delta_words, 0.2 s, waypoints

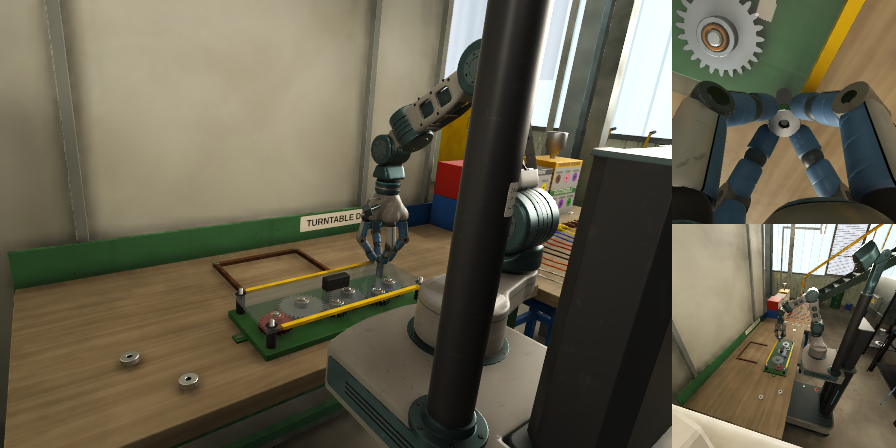R 135 370 956, 0 100 0, -22 0 98, 21, tips 0 -20 156, 20 0 157, 0 20 157, -20 0 157. Base. Camera 443, 2 30 96, 100 -6 0

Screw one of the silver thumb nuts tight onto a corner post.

R right 1 up 1 away 1 cw 29 close 15t500513493i478500488m500479488r523500487
